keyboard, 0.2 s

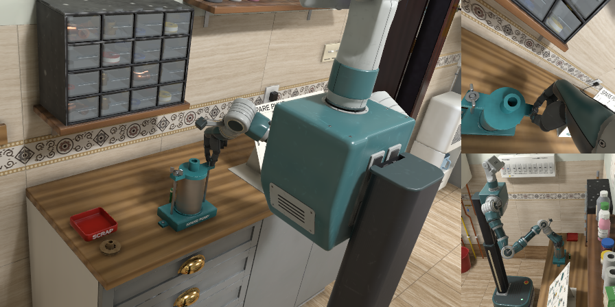R 45 689 1239, 0 100 2, -41 -2 91, 5, tips 15 32 124, 16 59 126, 6 45 63, -10 43 56, -22 42 51. Base. Camera 1721, 7 47 88, 99 -15 0

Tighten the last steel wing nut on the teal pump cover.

> s1 e7 x5
